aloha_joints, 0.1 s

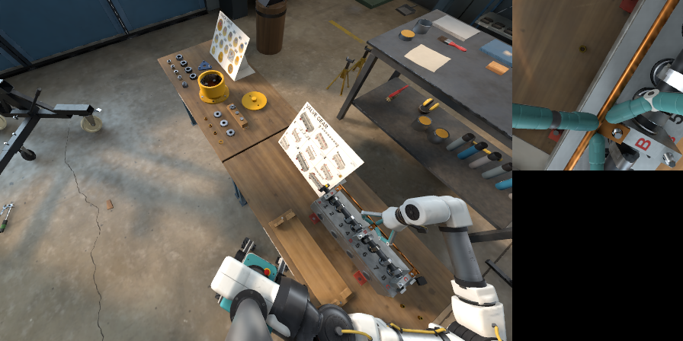R joints 79 73 -61 110 -92 104 66, 455 -345 168, 5 -1 -100, -86 52 -4, 12, tips 0 -6 164, 14 7 167, -14 8 167. Torso joints 304. Base. Camera 95 18 1008, 39 21 -90, 46 -89 -1
[1.377, 1.280, -1.059, 1.914, -1.599, 1.807, 1.149, 0.07, 0.000, -0.006, 0.164, 0.014, 0.007, 0.167, -0.014, 0.008, 0.167, 0.304, 0.000, 0.000, 0.000]

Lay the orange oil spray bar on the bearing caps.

[1.372, 1.284, -1.060, 1.916, -1.600, 1.800, 1.147, 0.08, 0.000, 0.005, 0.159, -0.017, -0.006, 0.142, 0.017, -0.003, 0.143, 0.304, 0.000, 0.000, 0.000]
